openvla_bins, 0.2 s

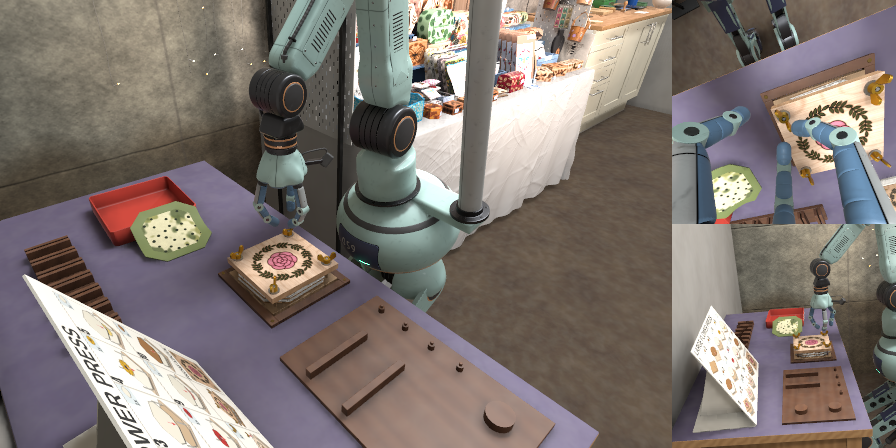R -102 -11 877, -2 84 54, -14 54 -83, 43, tips 0 -51 147, 16 9 145, -16 9 145. Base. Camera 560, 1 -84 -54

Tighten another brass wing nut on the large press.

128 129 129 128 128 127 63 128 128 129 136 132 134 120 133 134 128 128 128
